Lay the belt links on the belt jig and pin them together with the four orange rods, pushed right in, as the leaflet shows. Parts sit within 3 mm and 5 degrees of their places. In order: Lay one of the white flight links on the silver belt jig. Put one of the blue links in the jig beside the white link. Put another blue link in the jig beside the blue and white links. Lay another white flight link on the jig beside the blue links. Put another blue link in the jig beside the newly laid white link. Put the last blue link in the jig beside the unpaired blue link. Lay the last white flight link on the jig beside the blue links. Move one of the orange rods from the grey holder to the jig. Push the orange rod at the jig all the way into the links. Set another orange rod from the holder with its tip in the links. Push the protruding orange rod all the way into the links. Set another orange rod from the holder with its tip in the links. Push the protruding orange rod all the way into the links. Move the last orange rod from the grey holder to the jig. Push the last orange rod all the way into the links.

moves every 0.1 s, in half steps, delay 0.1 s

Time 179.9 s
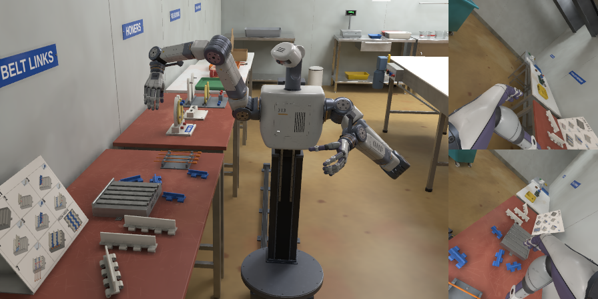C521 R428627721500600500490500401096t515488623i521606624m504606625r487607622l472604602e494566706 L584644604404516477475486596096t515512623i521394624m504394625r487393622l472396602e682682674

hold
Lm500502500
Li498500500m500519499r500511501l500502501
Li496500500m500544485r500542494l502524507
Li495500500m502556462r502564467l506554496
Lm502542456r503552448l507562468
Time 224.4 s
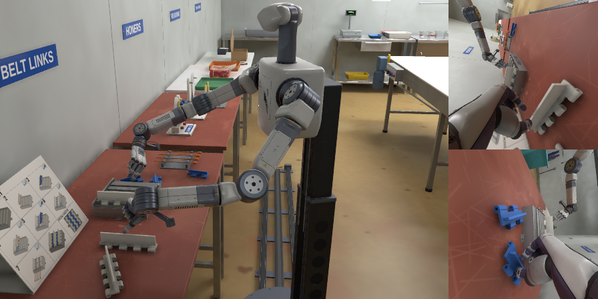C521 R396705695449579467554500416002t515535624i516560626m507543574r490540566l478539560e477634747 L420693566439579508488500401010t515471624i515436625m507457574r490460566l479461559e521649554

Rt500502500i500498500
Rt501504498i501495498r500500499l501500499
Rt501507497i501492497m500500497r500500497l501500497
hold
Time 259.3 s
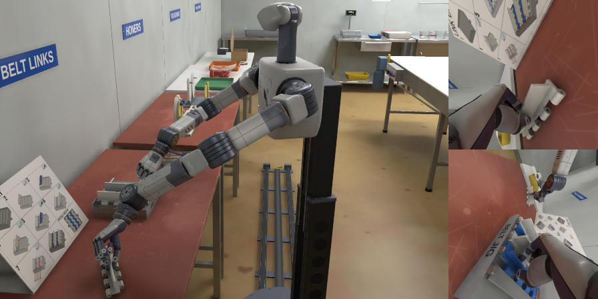C521 R417695655450586499488492401007t515531624i515563626m506543574r490541565l478540559e483640749 L413703527522578441593500536000t515465625i517448626m506457574r490460566l479461559e496621560

R502470505 Lt501490497i501504498m500500497r500500497
R507472521 Lm500500497r500500497l501499498
R513482542 Lm500500497l501499498
R520496568502500501500 Lm501500497r500500497l501499498
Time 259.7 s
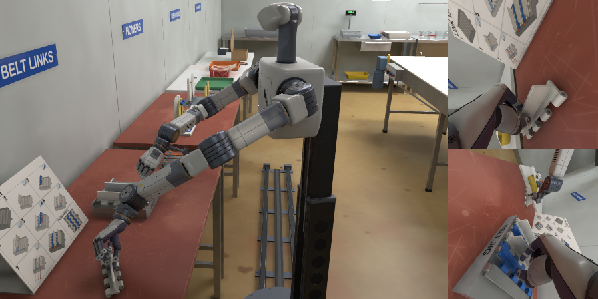C521 R419690658449586499488492401007t515531624i515563626m506543574r490540566l478540559e484637754 L413703527522578441593500536000t515465625i517449626m506456570r490460562l479460556e496621560

R526504587504500502500 Lm501500497r500499497l500500498
R529508599504500502500
R532510603504500502500 L499498502i500503498m500500497l500500498
R532510603 L500482500e495478491
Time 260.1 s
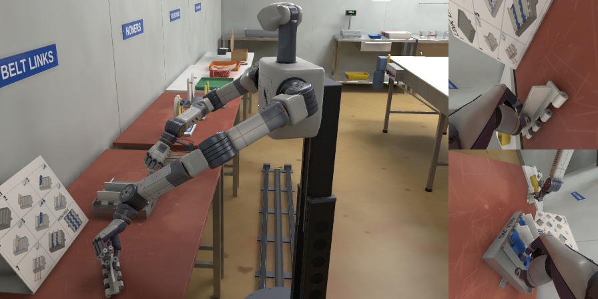C521 R424691674448586501488494401007t515531624i515563626m506543574r490540566l478540559e491633766 L413703527522578441593500536000t515465625i517449626m507456567r490460559l479460554e496621560

R534510604504498502500 L500460500m500499498r500499499l500499499e501462476
R533508605 L501426498e507444459
R534508604504500502500 L501402503e511434454
R533508605503500504500 L500392513500506500500e513426455
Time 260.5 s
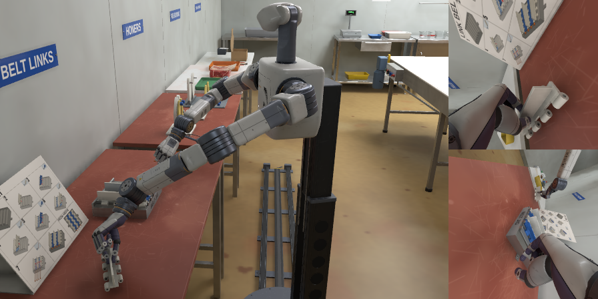C521 R432693699447585502489496401007t515531624i515563626m506543574r490540566l478540559e505618783 L413693528522578441593500536000t515465625i517449625m507456564r490459558l478459552e497609553

R532510598504500502500 L501404525500510500500
R523508580504500502500 L499436529500512500500
R516506554 L498470530500512500500
R512504539 L497492530501512498500
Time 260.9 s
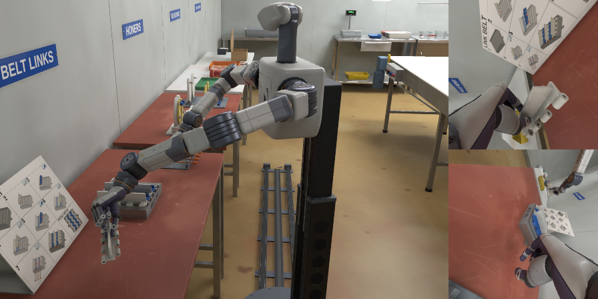C521 R438694718445584504489498401007t515531624i515563626m506543574r490540566l478540559e512607789 L413675533517578440596501529000t515465625i517449625m507455564r490459558l478459552e500600547

R510504538 L497492530501512498500
R512504539502500501500 L498492530500512500500
R513504542 L500494536500516500500
R513504542 L500496545502518501500
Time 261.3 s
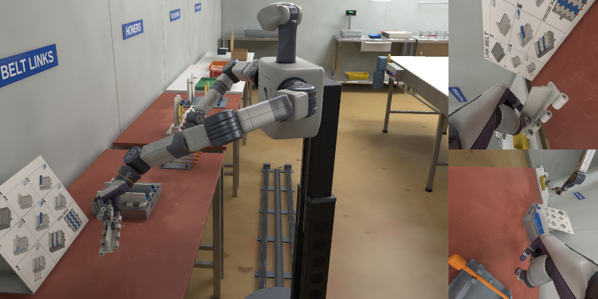C521 R441695726445583505489499401007t515531624i515563626m506543574r490540566l478540559e515602791 L413674539512578438598500520000t515465625i517449625m507455564r490459558l478459552e500598546

R513504542500498500500 L498498548502520501500
R512504539 L498500550500522500500
R508500533501498503500 L497498565500528500500
R509502527 L499502584500534500500
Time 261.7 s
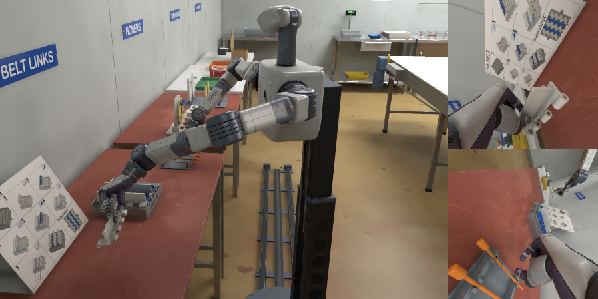C521 R444696734445583506489500401007t515531624i515563626m506543574r490540566l478540559e520600793 L412674550502578438600501504000t515465625i517449625m507455564r490459558l478459552e501599545

R505502516 L499500593502538501500e489476513
L498500590502538501500e488474514
L496498589502540501500e493486510
L498502590503538499500e494500508
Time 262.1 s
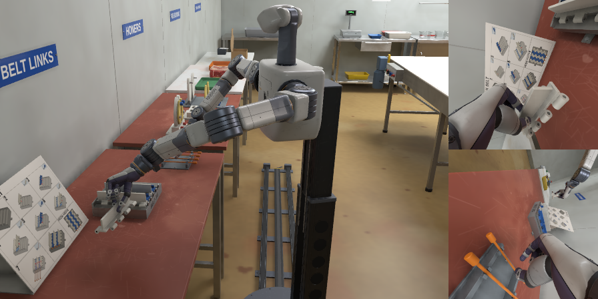C521 R445696737444583506490500401007t515531624i515563626m506543574r490540566l478540559e520599793 L411673569484578440597501476000t515465625i517449625m507455564r490459558l478459552e499595547

L498502590503538499500e489498513
L496500589502540501500e488496514
L497496588501540503500e488496514
L498498590502538501500t502490497i500502499r500499499e483498521
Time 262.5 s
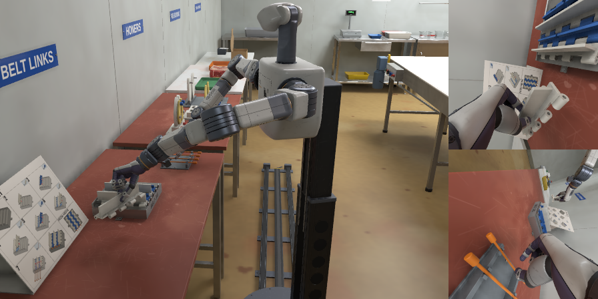C521 R445696737444583506490500401007t515531624i515563626m506543574r490540566l478540559e520599793 L410674589468579448586502449000t515465625i517449625m507455564r490459558l478459552e497595550

L496500589502538501500e481500524
L496500589502538501500
L497500588502540501500
L495500587502538501500
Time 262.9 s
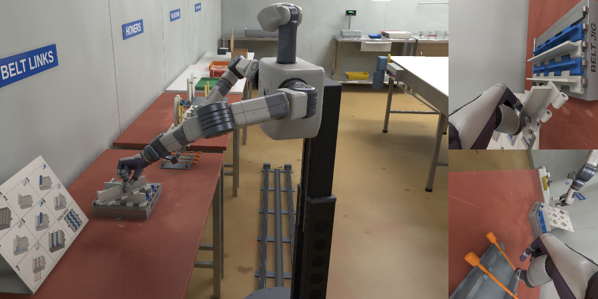C521 R445696737444583506490500401007t515531624i515563626m506543574r490540566l478540559e520599793 L409674609454579460568503427000t515465625i517448626m507455564r490458557l478459552e493595555

L495500587502538501500
L497500588503538499500e474486543
L495498587502540501500
L494498589502540501500
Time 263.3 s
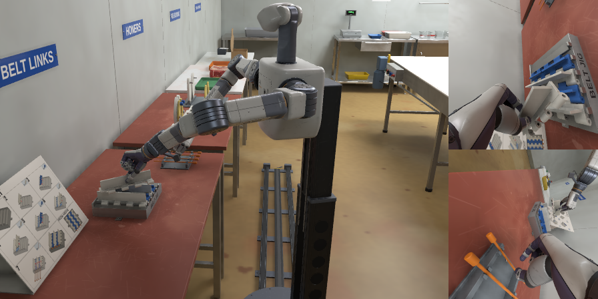C521 R445696737444583506490500401007t515531624i515563626m506543574r490540566l478540559e520599793 L408674628445580475545503411000t515464625i517448626m507455564r490458557l478459552e488593564

L495500587502538501500
L495498587502538501500
L494498589500538500500
L495500587500538500500
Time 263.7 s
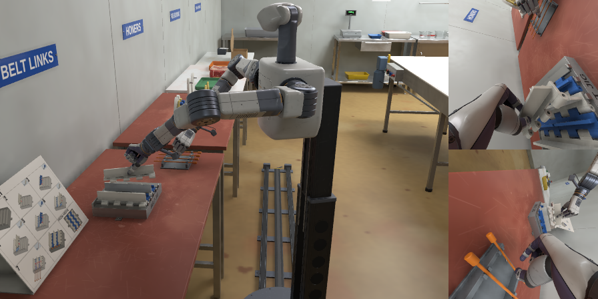C521 R445696737444583506490500401007t515531624i515563626m506543574r490540566l478540559e520599793 L407674647439579493517504402000t515464625i517448626m507455564r490458557l478459552e483588579

L495506578502534501500
L495514564502528501500
L498528541502520501500e492532539
L499540524500512500500e497550519
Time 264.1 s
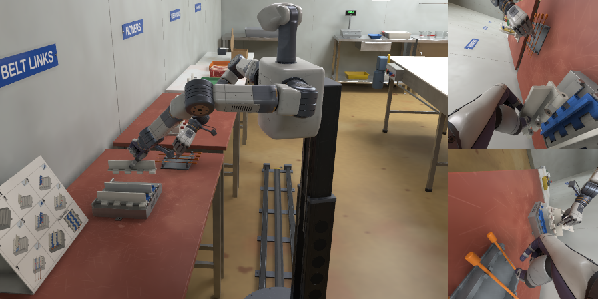C521 R445696737444583506490500401007t515531624i515563626m506543574r490540566l478540559e520599793 L406676664439579507494505400000t515464625i517448626m507455564r490458557l478459552e480590593

L500546509
L499544502
L500534500502500501500
L502522501
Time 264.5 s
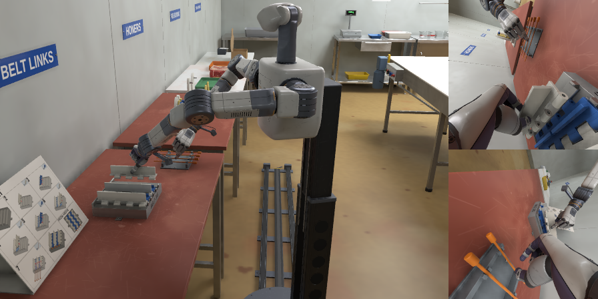C521 R445696737444583506490500401007t515531624i515563626m506543574r490540566l478540559e520599793 L406685666440579509491505401000t515464625i517448626m507455564r490458557l478459552e480599594

hold
hold
hold
L500504500497498501500
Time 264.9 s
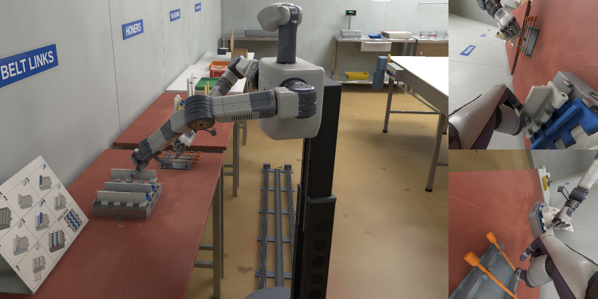C521 R445696737444583506490500401007t515531624i515563626m506543574r490540566l478540559e520599793 L406687666439579510491505401000t515464625i517448626m507455564r490458557l478459552e481601594

L500508500496494503500
L502510501
L500512500499496502500
L500512500
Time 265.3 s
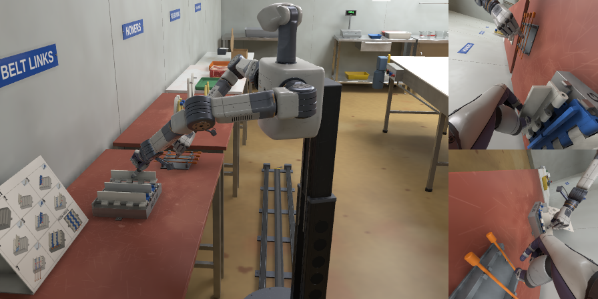C521 R445696737444583506490500401007t515531624i515563626m506543574r490540566l478540559e520599793 L406689666438578507494504400000t515464625i517448626m507455564r490458557l478459552e481602594

L500510500
L500506500
hold
hold
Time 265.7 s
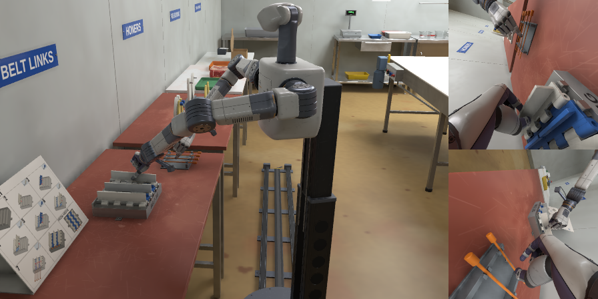C521 R445696737444583506490500401007t515531624i515563626m506543574r490540566l478540559e520599793 L407691666438578506494503400000t515464625i516448626m507455564r490458557l478459552e481604594

L498496499e502504492
L498490499e500502491
L500488500504500497500e501492494
L500488500505500494500e496492503
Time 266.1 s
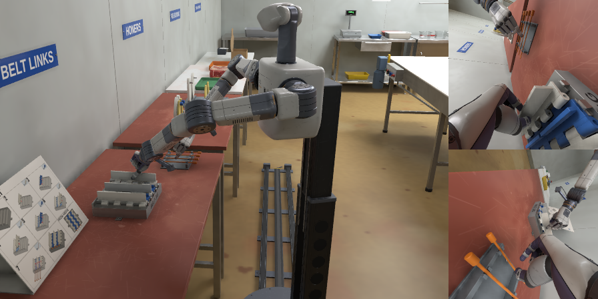C521 R444696737444583506490500401007t515531624i515563626m506543574r490540566l478540559e520599793 L406689666438578507494504400000t515464625i516448626m507455564r490458557l478459552e481604593

L499494502506500492500e498500504
L499496502506500492500
hold
hold
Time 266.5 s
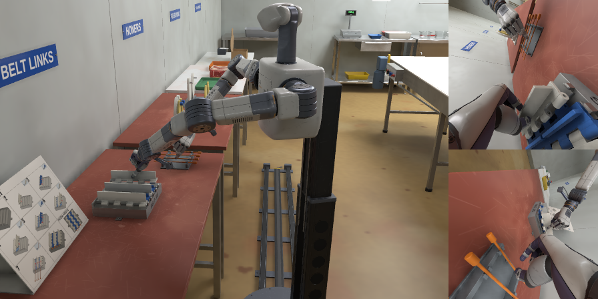C521 R445696737444583506490500401007t515531624i515563626m506543574r490540566l478540559e520599793 L406688666442581510495508400000t515464625i516448626m507455564r490458557l478459552e481603593

hold
L501500498497500501500
L501502498496500504500
L503502499496500507500
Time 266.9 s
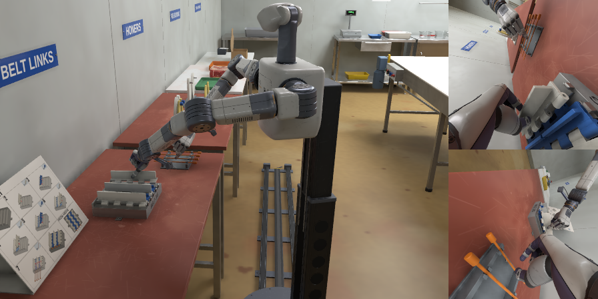C521 R445696737444583506490500401007t515531624i515563626m506543574r490540566l478540559e520599793 L406688666442581509495507400000t515464625i516448626m507455564r490458557l478459552e481603594

L503504499497500505500
L501506498498500504500
L500508500e502516496
L500508500e502516496
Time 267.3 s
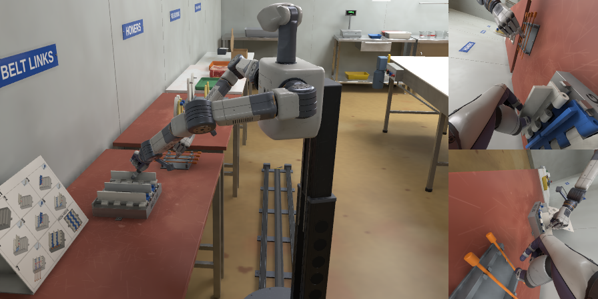C521 R445696737444583506490500401007t515531624i515563626m506543574r490540566l478540559e520599793 L406690665439579508494505400000t515464625i516448626m507455564r490458557l478459552e481605592

L500508500e504510497
Le500508500
hold
hold
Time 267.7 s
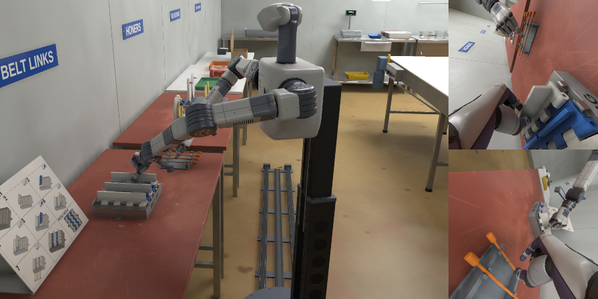C521 R445696737444583506490500401007t515531624i515563626m506543574r490540566l478540559e520599793 L406691665439579508494505400000t515464625i516448626m507455564r490458557l478459552e482607592

hold
R500514500 L500504500m500500501
R500530500 L500510500t501492498r500500501
R503540499 L499514502i500502499m500500502
R502536501 L499512502r500500502l501501501
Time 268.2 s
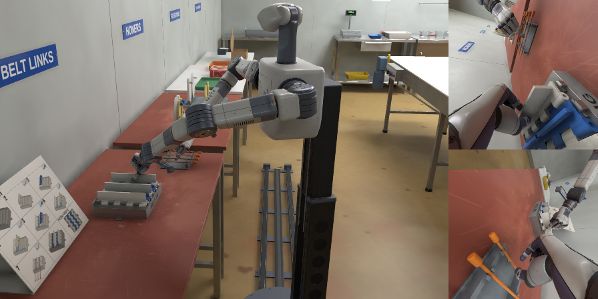C521 R445700737444583506490500401007t515531624i515563626m506543574r490540566l478540559e519603792 L407692665439579508494505400000t515464625i516448626m507455565r490458557l478459552e482608592

R502522501 Lt501493498
Lm500501501r500501501
Li500501499l500500501
R500500500t500505500i501494500 L500502500t501494499m500500501
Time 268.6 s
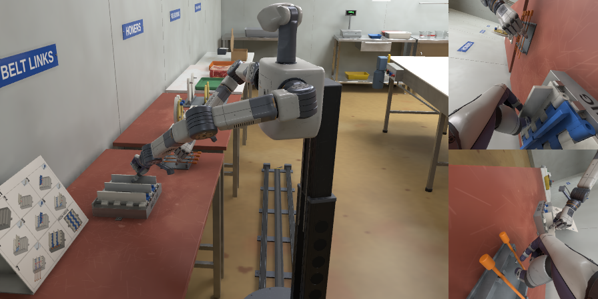C521 R445704737444583506490500401007t515531624i515563626m506543574r490540566l478540559e520606792 L406694666439579508494505400000t515465625i517448626m507456566r490458559l479460553e482609593

Lt500498500i500501500m500499500r500499500
Rt500505500i501494500 Lt500501500i500499500m500499499l500500499
Rt500505500i500494500 Lt500503500i499497501
Rt500504500i500494500 Lt500505500i499495501
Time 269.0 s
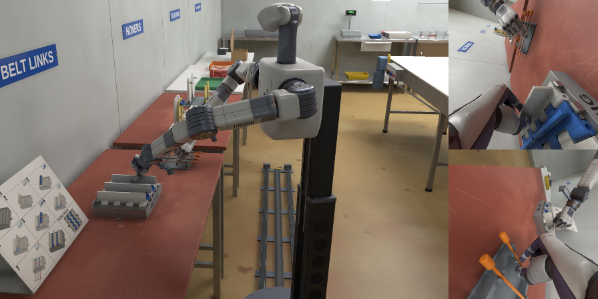C521 R445704737444583506490500401000t515536624i516557626m506543574r490540566l478540559e520606792 L407694666439579508494505400000t514466625i516448626m507455566r490458559l478460554e482609593

Rt500504500 L498500499t501510499i498482500m500501504r500501503l501501502
Rt501502499i501495498 Lt501506499i498483500m500501505r500502503l501502503
Rt501505498i501494498m501500498r500500498l501500499 Lt500500499i499491499m499501506r500502504l501502503
Ri501496499m501500497r500500497l501500498 Li500500499m499500502r500502503l500500502
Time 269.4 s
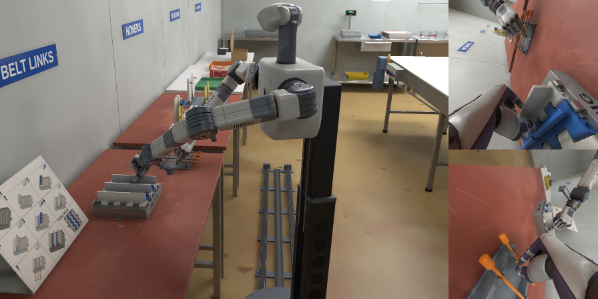C521 R445704737444583506490500401000t515537625i516552626m506543574r490540566l478540559e520606792 L406694665439579508494505400015t515474624i515433626m507456570r491459562l479461555e482610593

Li501504499m500500502r499500502l500500502
Rm500500497r500500497l500500498 Lm500500502r500500502
L501500498i500502500r500500502l500500502e504504493
Rm500500497r500501498l500500498 Lm500500502r500500502e504506491
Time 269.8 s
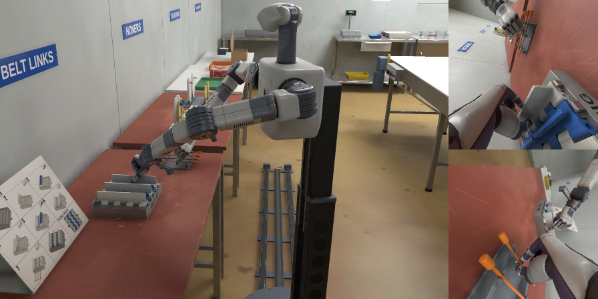C521 R445704737444583506490500401000t515537624i517552626m507544570r490540562l479540557e520606792 L406694666439579508494505400010t515471624i516436625m506457573r490460565l479461558e482609593

hold
L499498497l500500501
L499484497
L501466498t500497500i500503500e495474488
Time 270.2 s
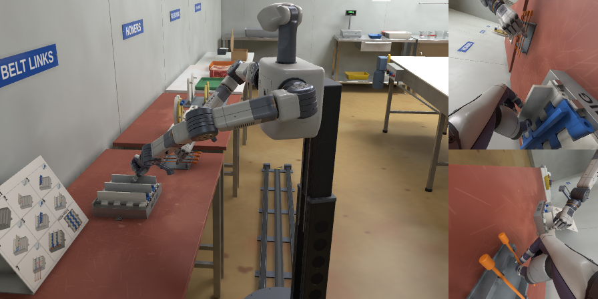C521 R445704737444583506490500401000t515537624i517552626m507543568r490541561l478540555e520606792 L406692665439579508494505400009t515471624i515436626m507457574r490460566l479461559e482609591

L504446496t501496499i501505498m500500499r500500499l500499499
L512442493500502500500t500497500i500502499m499500500r500500499l500499500
L529458486500506500500t500498499i500504499m500500499
R500498500 L550484476499510502500t500498500i500503500m500500497r500499498l501500499
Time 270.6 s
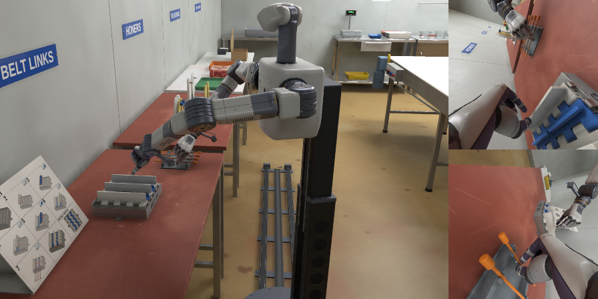C521 R445704737444583506490500401000t515537624i517552626m507543568r490541561l478540555e520606792 L410682663439579509492505400004t515467624i516440625m506457574r490460565l478461559e482599586

R500482500 L570496466499512502500r500500497l501500497
R501460498 L588500457499516502500t500500501i500499500m500500501r500500501l501500500
R503428490 L597500452498518504500t500501501i500496501l500500502
R504410482 L595500453500518504500r500500502l500500502
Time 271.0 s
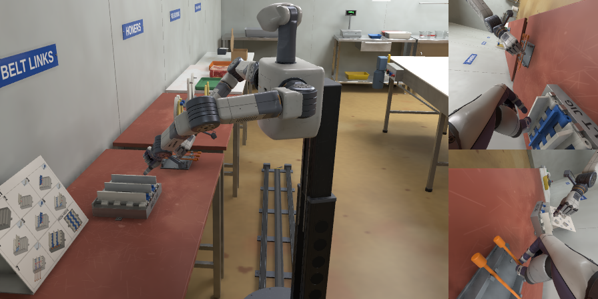C521 R445698737444583506490500401000t515537624i517552626m507543568r490541561l478540555e520602793 L424682656439578514483504402002t515466624i516442624m506457572r490460564l479461558e484596574

R505430476 L573500465499514502500m500500501r500500501
R506466474 L549502477500508500500i499499500
R502482474 L535502484500506500500
R500484473 L534504485500506500500
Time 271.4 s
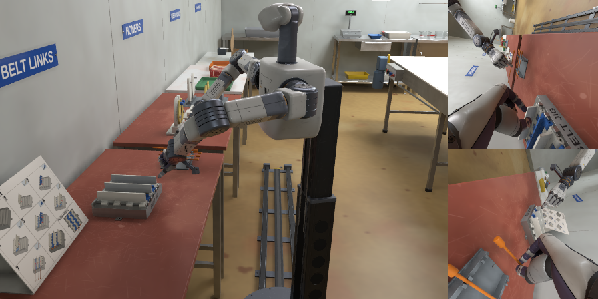C521 R446685732444583506490500400000t515537624i517552626m507543568r490541561l478540555e522593794 L439681649438576519475504403005t515467625i516439625m506457574r490460566l479461559e490595560

R503484470 L535502484500508500500
R507486463501502498500 L541500480500508500500
R510492452 L545500477499508502500
R509498446 L547500476499508502500
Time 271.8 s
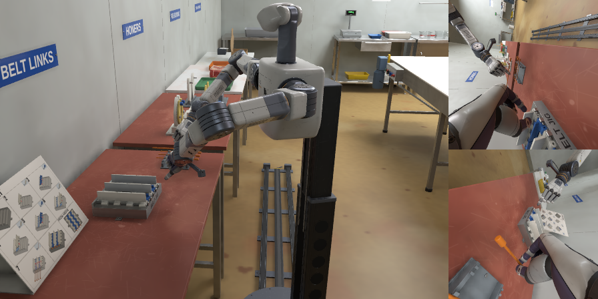C521 R447682723445583506490500401000t515537624i517552626m507543568r490541561l478540555e521595793 L448681645439576523469503405005t515467625i515439625m506457574r490460566l479461559e495596552

R507502450e502554496 L545500477499508502500e512500481
R508502439e508578493 L554500473499510502500e529500463
R516502417 L574502463499514502500
R516498394500500500500 L594502455499516502500
